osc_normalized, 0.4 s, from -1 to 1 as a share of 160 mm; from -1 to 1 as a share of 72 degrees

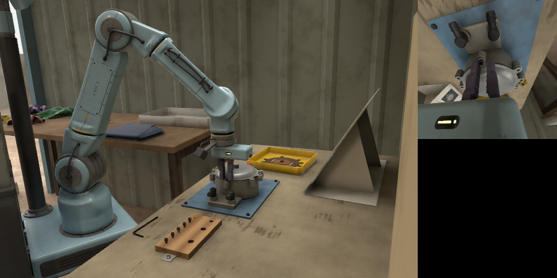R 385 -260 82, 0 -1 -100, -51 86 -1, 13. Base. Camera -103 -985 405, 51 83 -24, 85 -53 -4

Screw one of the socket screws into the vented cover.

[-0.042, -0.085, -0.003, 0.000, 0.000, 0.000, 0.67, 0.000, 0.000, 0.000]
